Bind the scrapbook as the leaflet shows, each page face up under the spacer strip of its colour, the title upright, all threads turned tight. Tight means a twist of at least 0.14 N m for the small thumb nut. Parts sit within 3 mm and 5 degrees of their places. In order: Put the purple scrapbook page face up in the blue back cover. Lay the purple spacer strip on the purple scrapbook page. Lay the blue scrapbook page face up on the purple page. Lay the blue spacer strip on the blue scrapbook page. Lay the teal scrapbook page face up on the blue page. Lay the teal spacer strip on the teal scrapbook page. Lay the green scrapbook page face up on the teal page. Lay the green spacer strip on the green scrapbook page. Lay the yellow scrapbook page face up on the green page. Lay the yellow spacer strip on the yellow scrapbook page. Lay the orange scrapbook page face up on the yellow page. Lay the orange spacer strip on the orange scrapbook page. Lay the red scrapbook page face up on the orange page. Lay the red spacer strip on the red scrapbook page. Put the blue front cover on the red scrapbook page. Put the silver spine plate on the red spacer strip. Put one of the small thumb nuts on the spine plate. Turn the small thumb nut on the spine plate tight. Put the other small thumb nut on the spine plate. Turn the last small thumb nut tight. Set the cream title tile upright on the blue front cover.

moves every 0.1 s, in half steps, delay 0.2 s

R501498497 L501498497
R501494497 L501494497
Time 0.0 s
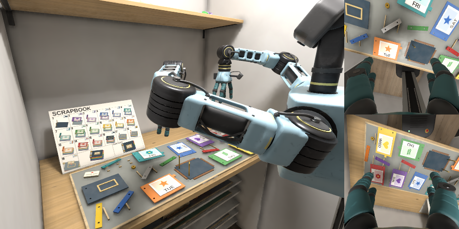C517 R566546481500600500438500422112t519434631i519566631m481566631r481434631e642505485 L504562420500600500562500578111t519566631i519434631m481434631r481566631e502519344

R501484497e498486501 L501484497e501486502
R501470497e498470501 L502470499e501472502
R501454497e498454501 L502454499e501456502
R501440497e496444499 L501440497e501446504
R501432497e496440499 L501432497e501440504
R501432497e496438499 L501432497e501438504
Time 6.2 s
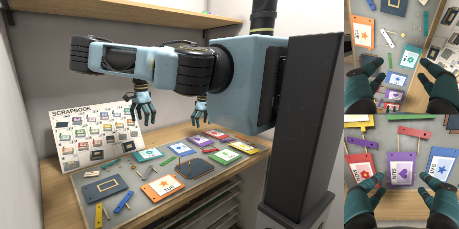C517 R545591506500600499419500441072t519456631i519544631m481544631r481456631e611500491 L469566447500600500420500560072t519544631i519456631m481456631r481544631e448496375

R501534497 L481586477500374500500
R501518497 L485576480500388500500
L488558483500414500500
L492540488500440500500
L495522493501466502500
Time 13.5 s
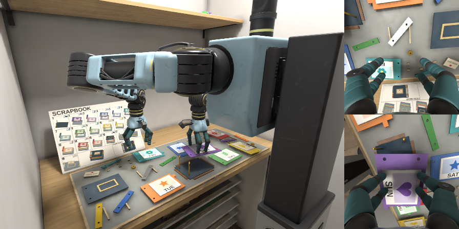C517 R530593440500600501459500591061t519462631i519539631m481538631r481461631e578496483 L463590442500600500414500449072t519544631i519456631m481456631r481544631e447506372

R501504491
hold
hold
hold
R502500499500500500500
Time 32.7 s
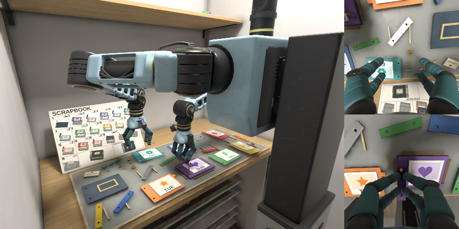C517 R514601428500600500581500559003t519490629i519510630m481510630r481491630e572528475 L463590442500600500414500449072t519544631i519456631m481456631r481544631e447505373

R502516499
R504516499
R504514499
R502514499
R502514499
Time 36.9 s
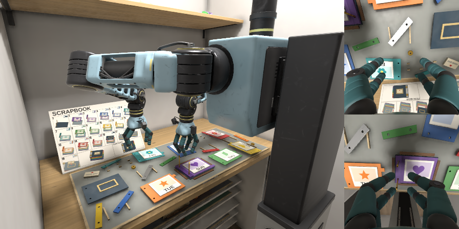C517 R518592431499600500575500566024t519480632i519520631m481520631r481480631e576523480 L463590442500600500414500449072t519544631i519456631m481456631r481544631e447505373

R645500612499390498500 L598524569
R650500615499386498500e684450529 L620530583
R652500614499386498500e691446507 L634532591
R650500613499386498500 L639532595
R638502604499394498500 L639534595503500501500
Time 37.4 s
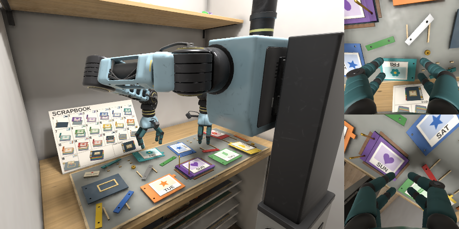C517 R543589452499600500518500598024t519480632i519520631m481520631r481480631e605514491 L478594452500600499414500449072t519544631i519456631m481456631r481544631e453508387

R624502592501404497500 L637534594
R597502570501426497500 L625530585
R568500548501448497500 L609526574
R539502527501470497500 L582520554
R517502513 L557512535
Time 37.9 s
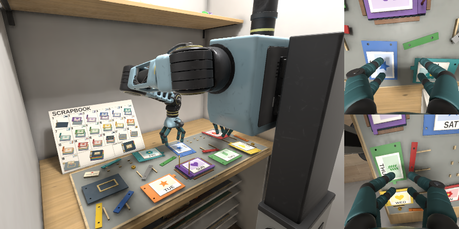C517 R569590472499600500450499587024t519480632i519520631m481520631r481480631e640507485 L505601472499600499414499449072t519544631i519456631m481456631r481544631e473516409

L532508518
hold
hold
hold
hold
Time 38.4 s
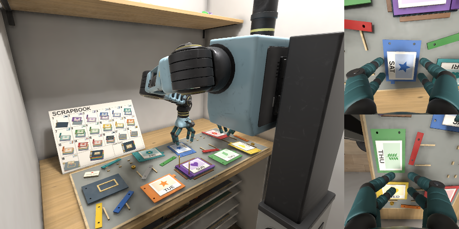C517 R574590476500600500439500579024t519480632i519520631m481520631r481480631e645507482 L516604479499600499414499449072t519544631i519456631m481456631r481544631e486520415

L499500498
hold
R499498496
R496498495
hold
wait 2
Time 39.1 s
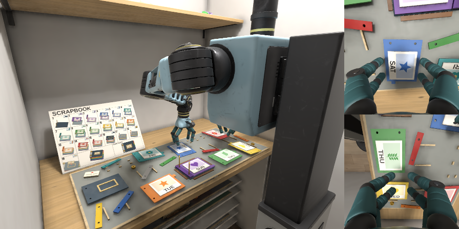C517 R574590476500600500439500579024t519480632i519520631m481520631r481480631e645507482 L517604480499600500414499449072t519544631i519456631m481456631r481544631e486520415

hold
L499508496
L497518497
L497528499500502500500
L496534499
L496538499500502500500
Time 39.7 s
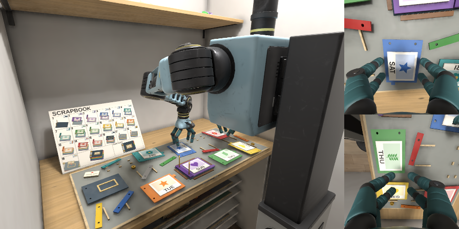C517 R574590476500600500439500579024t519480632i519520631m481520631r481480631e644507482 L516606480499600500414499449072t519544631i519456631m481456631r481544631e487521415

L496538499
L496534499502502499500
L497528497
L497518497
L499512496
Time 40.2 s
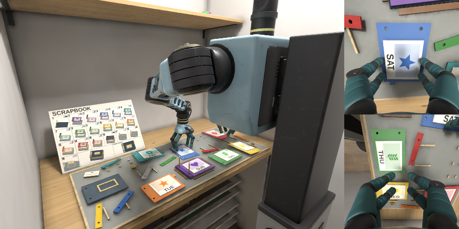C517 R574590476500600500439500579024t519480632i519520631m481520631r481480631e644507482 L516613480500600499413500450072t519544631i519456631m481456631r481544631e490526415

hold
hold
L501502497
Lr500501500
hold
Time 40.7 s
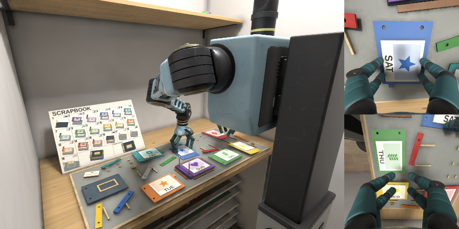C517 R574590476500600500439500579024t519480632i519520631m481520631r481480631e644507482 L515615480499600500413500451072t519544631i519456631m481456631r481544631e491527415

hold
Rt500489500i500512500m500512500r500489500 L499480496
Rt500477500i500523500m500524500r500477500 L499458496
Rt500478500i500522500m500522500r500478500 L499442498
Rt500487499 L499442498
L501458496
hold
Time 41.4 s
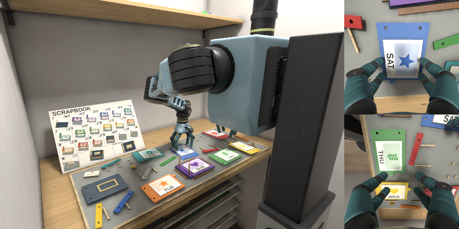C517 R574590476500600500439500579061t519460632i519538631m481538632r481462632e644507482 L515610480500600500413500451072t519544631i519456631m481456631r481545631e488524415

hold
hold
hold
hold
hold
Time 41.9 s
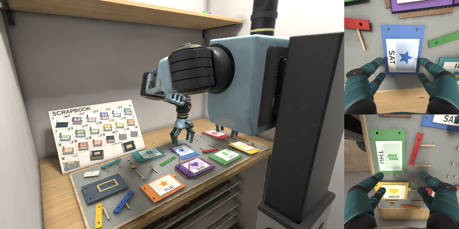C517 R574590476500600500439500579072t519456631i519544631m481544631r481456631e644507482 L515605480500600500413500451072t519544631i519456631m481456631r481545631e486521415

hold
L499500496
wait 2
L501506491
L505516485
L508524476
L513530470
L514532468
L514534468
L510530475
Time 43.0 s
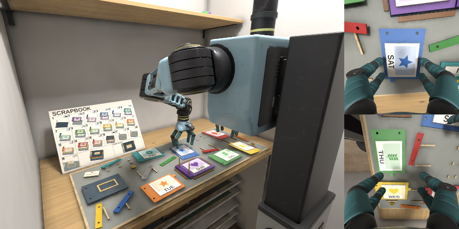C517 R574590476500600500439500579072t519456631i519544631m481544631r481456631e644507482 L517608478500600500413500451072t519544631i519456631m481456631r481545631e485523414

L505524483
L502518489
L500512494
hold
hold
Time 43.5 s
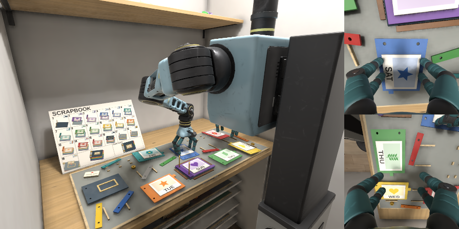C517 R574590476500600500439500579072t519456631i519544631m481544631r481456631e644507482 L518614473500600500413500451072t519544631i519456631m481456631r481545631e485525413

hold
Lt500489500i500511500m500511500r500499500
Lt500493500i500510500m500510500r500490500
hold
Lt500493499i500511499m500511499r500486499
Lt500492500i500512499m500512499r500488499
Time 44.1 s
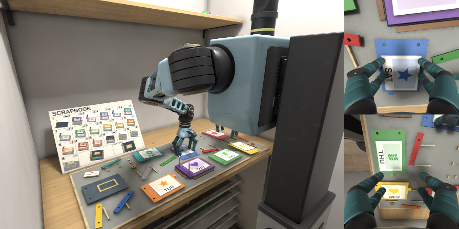C517 R574590476500600500439500579072t519456631i519544631m481544631r481456631e644507482 L519615473500600500413500451063t519539631i519460631m481460631r481543631e485526413

Li500513499m500513499r500488499
Lt500491500i500514499m500515499r500486499
Lt500490499i500516498m500516498r500485498
Lt500489499i500517498m500518498r500483498
L499496496t500488498i500519497m500519497r500482497
L499484496t500487498i500520497m500521497r500480497
L501458491500508500500t500486498i500522496m500522496r500479496
L504424482500520500500t500485498i500523496m500524496r500478496e468450499
L508404463500540500500t500484498i500525496m500525496r500476496e452434491
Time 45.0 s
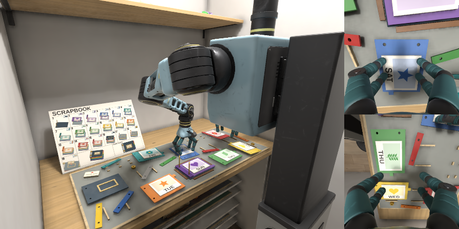C517 R574590476500600500439500579072t519456631i519544631m481544631r481456631e644507482 L518614473500600500413500451061t519538631i519461631m481461631r481538631e485525413

L516398442500564500500i500526495m500526495r500475495
L521412421498588501500t500482497i500527494m500528494r500473494
L524438405498608501500i500529494m500529494r500472494
L528464393498622501500t500481496i500530493m500530493r500471493
L529482388498628501500t500480496i500531493m500532492r500469493
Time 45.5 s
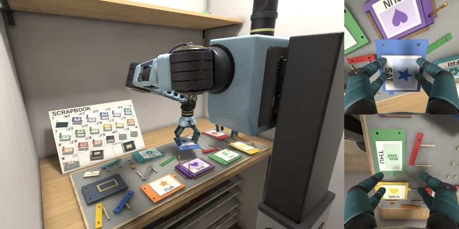C517 R574590476500600500439500579072t519456631i519544631m481544631r481456631e644507482 L521596464500600501401500486060t519538631i519461631m481461631r481538631e475513411

L529494390496626501500t500479496i500533492m500533492r500468492
L526498400496614501500t500478496i500534492m500534491r500467492
L522502418497594499500t500477496i500535491m500536491r500465491e491484493
L517506439497568499500t500476495i500537490m500537490r500464490e494488496
L510508461497544499500t500475495i500538489m500538489r500463489
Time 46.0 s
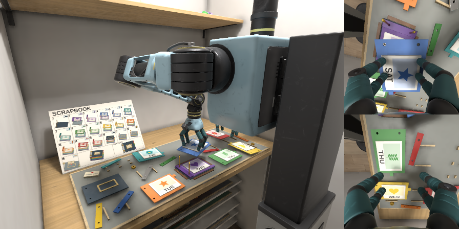C517 R574590476500600500439500579072t519456631i519544631m481544631r481456631e644507482 L527593443499600501423499564060t519538631i519461631m481461631r481538631e468508406

Lt500474494i500539488m500539488r500462488
hold
hold
hold
hold
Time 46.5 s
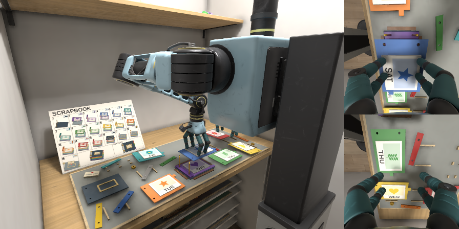C517 R574590476500600500439500579072t519456631i519544631m481544631r481456631e644507482 L528595438500600500442500581060t519538631i519461631m481461631r481538631e467506405

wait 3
L498500494
L493500492
L490500491
L488500489
L488498489
L487498488
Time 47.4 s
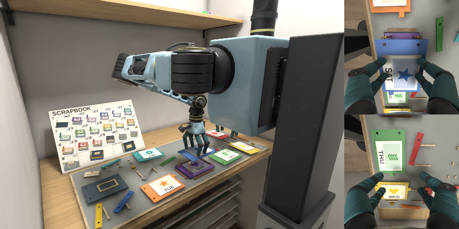C517 R574590476500600500439500579072t519456631i519544631m481544631r481456631e644507482 L527595437500600500442500581060t519538631i519461631m481461631r481538631e467506405

L487498488
L490502489503502501500
L493506492
L496512495
L499514496500500500500
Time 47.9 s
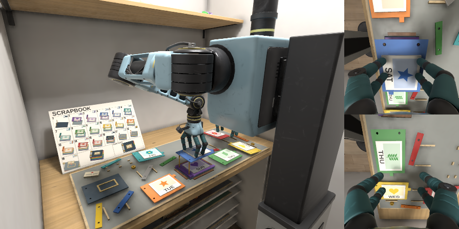C517 R574590476500600500439500579072t519456631i519544631m481544631r481456631e644507482 L525595435500600500442500582060t519538631i519461631m481461631r481538631e465506403

L499514498
L499514498
L499514498
L501514496
L501514496
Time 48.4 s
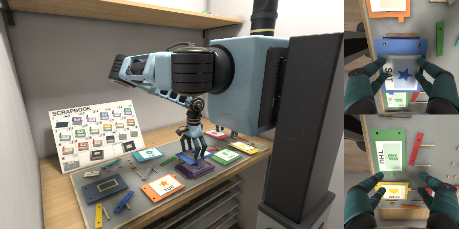C517 R574590476500600500439500579072t519456631i519544631m481544631r481456631e644507482 L525598435500600500442500582060t519538631i519461631m481461631r481538631e465507403

L501514497
L499514498
L499514498
L499516498
L499516496
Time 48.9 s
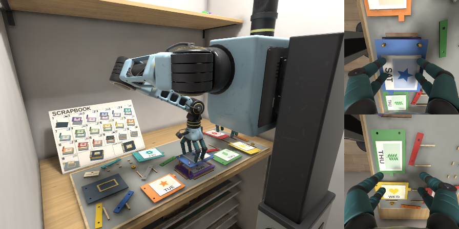C517 R574590476500600500439500579072t519456631i519544631m481544631r481456631e644507482 L525601435500600500442500582060t519538631i519461631m481461631r481538631e465509403

L499516496
L499514498
L499514498
L499514498
L501514497
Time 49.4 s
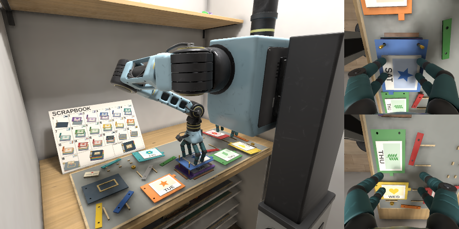C517 R574590476500600500439500579072t519456631i519544631m481544631r481456631e644507482 L525604435500600500442500582060t519538631i519461631m481461631r481538631e466511403

L501514497
L501514497
L499514496
L499514496
L499514496
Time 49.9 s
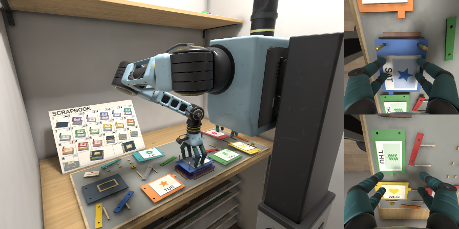C517 R574590476500600500439500579072t519456631i519544631m481544631r481456631e644507482 L525607435500600500442500582060t519538631i519461631m481461631r481538631e467513404

L499514498
L499514498
L499514498
L499512498
L499510498
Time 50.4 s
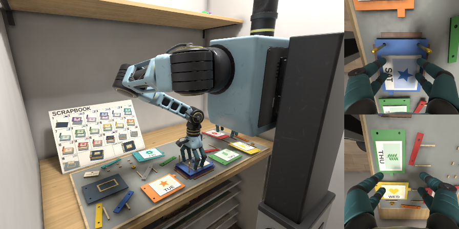C517 R574590476500600500439500579072t519456631i519544631m481544631r481456631e644507482 L525610435500600500442500582060t519538631i519461631m481461631r481538631e467515404

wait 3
Lt500475495i500539489m500539489r500463489
L501500497t500484498i500526495m500527495r500475495
Lt500499500i500506500m500506500r500495500
L501498497t500507500i500495500m500494500r500506500
L501492496t500508500i500493500m500493500r500508500
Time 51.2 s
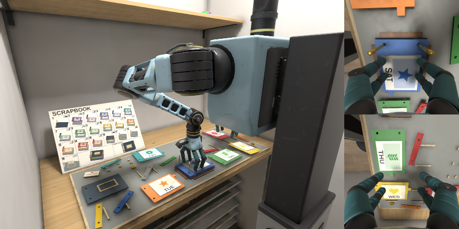C517 R574590476500600500439500579072t519456631i519544631m481544631r481456631e644507482 L525612435500600500442500582061t519538631i519461631m481461631r481538631e468516404

L499484496i500492500m500492500r500508500
L499472498t500502500i500495500r500504500
L497460499i500499500m500499500r500501500
L494438494500498500500e485454493
L484420484500496500500e474442481
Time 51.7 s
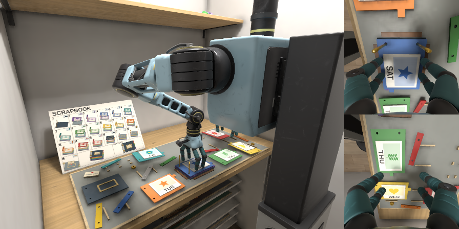C517 R574590476500600500439500579072t519456631i519544631m481544631r481456631e644507482 L525609435500600500442500582075t519545631i519454631m481454631r481545631e467515404

L463422466500488500500e456442458
L437440446500482500500
L407466422498474501500
L383488403498468501500
L371500391498462501500e420498331
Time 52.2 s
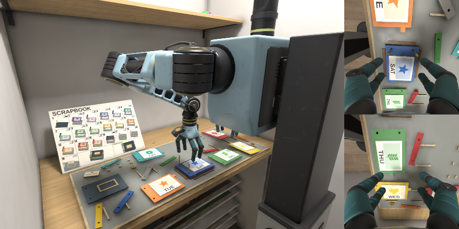C517 R574590476500600500439500579072t519456631i519544631m481544631r481456631e644507482 L518596430500600501437499578074t519545631i519454631m481454631r481545631e461505398

L366506384500460500500e432526287
L363506381498458501500e456540261
L360510379498458501500e490536253
L358510378498458501500e525522262
L360514379497460503500
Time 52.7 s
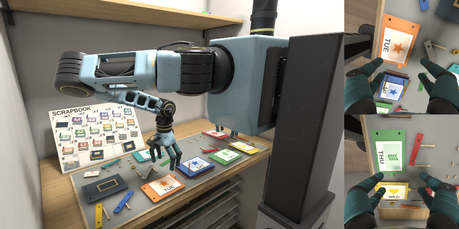C517 R573590476500600500439500579072t519456631i519544631m481544631r481456631e644507482 L492595409501600501419500559074t519545631i519454631m481454631r481545631e445506363

L369528387497462503500
L386540400497466503500
L412546423499474503500
L438542443499482503500
L463528466
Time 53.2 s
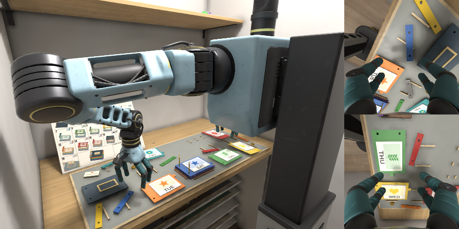C517 R573590475500600500439500579072t519456631i519544631m481544631r481456631e644507482 L466600388501600501407500536074t519545631i519454631m481454631r481545631e453509323

L483516483
hold
hold
hold
hold
